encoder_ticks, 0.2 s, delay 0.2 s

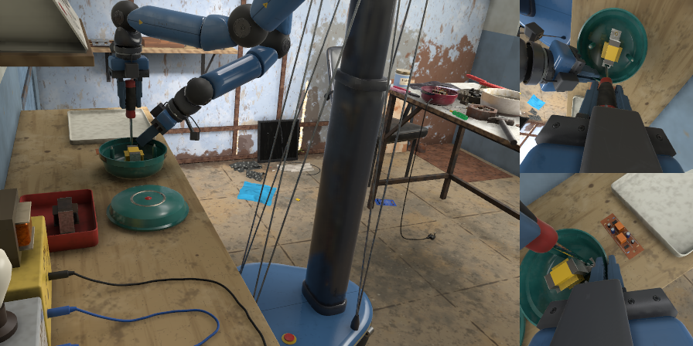R joints -25 -9 85 -44 -51 72, 479 -159 859, 66 -28 -70, -43 -90 -3, 10. L joints -38 35 60 0 -95 133, 515 -129 978, 0 0 -100, 100 8 0, 30. Torso joints 828. Base. Camera 665 1119 1350, -37 -83 -41, -93 37 8
1759,1948,3012,1552,1465,2868,10,1612,2442,2728,2049,971,3562,30,828,0,0,2048

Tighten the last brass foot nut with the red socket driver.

1757,1952,3010,1552,1454,2862,0,1612,2444,2723,2049,971,2936,0,828,0,0,2048
